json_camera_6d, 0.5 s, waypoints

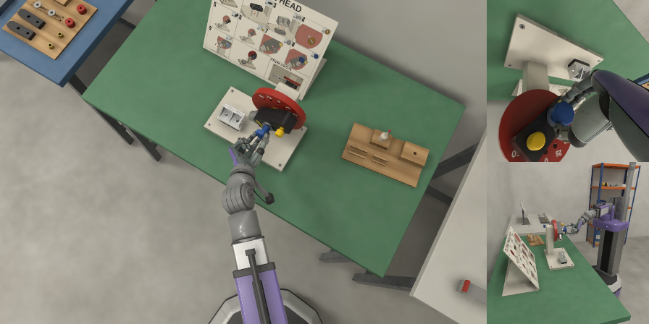R 50 -71 1046, 52 -82 23, -47 -5 88, 36, tips 14 20 122, 24 71 123, 5 71 123, -8 29 64, -18 31 57. Base. Camera 1201, -1 -27 -96
{"arm": {"position": [0.050, -0.071, 1.046], "rotation": [0.712, 0.565, 0.416, -0.472, -0.053, 0.880], "gripper": 0.036, "thumb": [0.014, 0.020, 0.122], "index": [0.024, 0.071, 0.123], "middle": [0.005, 0.071, 0.123], "ring": [-0.008, 0.029, 0.064], "little": [-0.018, 0.031, 0.057]}, "base": [0.000, 0.000, 0.000]}

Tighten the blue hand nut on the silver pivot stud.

{"arm": {"position": [0.052, -0.071, 1.047], "rotation": [0.855, 0.503, -0.122, -0.012, 0.255, 0.967], "gripper": 0.049, "thumb": [0.014, 0.013, 0.122], "index": [0.024, 0.080, 0.123], "middle": [0.005, 0.079, 0.123], "ring": [-0.008, 0.029, 0.067], "little": [-0.018, 0.031, 0.058]}, "base": [0.000, 0.000, 0.000]}
